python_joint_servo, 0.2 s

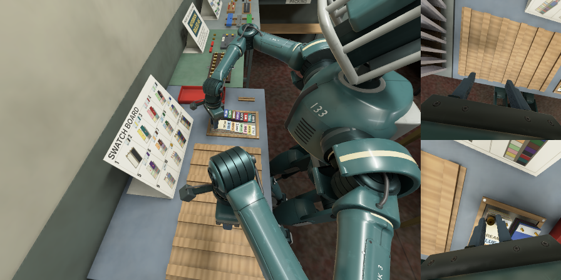R joints 93 41 -105 110 -93 77 -144, 422 -157 852, 1 -1 -100, 54 -84 1, 23. L joints 94 72 -69 126 -73 109 57, 329 290 1031, -1 0 -100, -1 -100 0, 66. Torso joints 345. Base. Camera 331 442 1515, 12 -60 -79, -99 -12 -5
right.servo_j([1.627, 0.724, -1.836, 1.919, -1.618, 1.345, -2.512])
right.gripper.move(0.023)
left.servo_j([1.646, 1.254, -1.205, 2.207, -1.274, 1.906, 0.999])
left.gripper.move(0.066)
torso.move(0.345)
base.move(0.000, 0.000, 0.000)

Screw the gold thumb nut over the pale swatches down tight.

right.servo_j([1.656, 0.722, -1.858, 1.923, -1.599, 1.333, -2.704])
right.gripper.move(0.010)
left.servo_j([1.654, 1.249, -1.200, 2.202, -1.265, 1.916, 1.002])
torso.move(0.341)
